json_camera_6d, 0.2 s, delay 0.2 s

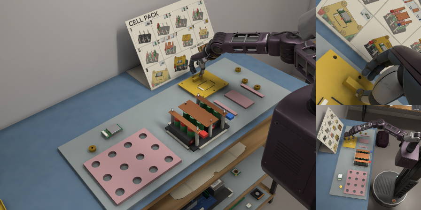R 165 -134 1366, 4 76 64, -64 -48 61, 23, tips 13 23 103, 20 58 105, 5 58 105, -8 33 55, -18 33 50. Base. Camera 1708, -4 -76 -65
{"arm": {"position": [0.165, -0.134, 1.366], "rotation": [-0.769, 0.436, -0.467, -0.637, -0.476, 0.606], "gripper": 0.023, "thumb": [0.013, 0.023, 0.103], "index": [0.020, 0.058, 0.105], "middle": [0.005, 0.058, 0.105], "ring": [-0.008, 0.033, 0.055], "little": [-0.018, 0.033, 0.050]}, "base": [0.000, 0.000, 0.000]}

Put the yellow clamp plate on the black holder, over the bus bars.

{"arm": {"position": [0.167, -0.116, 1.379], "rotation": [-0.775, 0.431, -0.462, -0.631, -0.479, 0.610], "gripper": 0.028, "thumb": [0.012, 0.019, 0.104], "index": [0.020, 0.059, 0.105], "middle": [0.005, 0.059, 0.105], "ring": [-0.008, 0.033, 0.055], "little": [-0.017, 0.033, 0.049]}, "base": [0.000, 0.000, 0.000]}
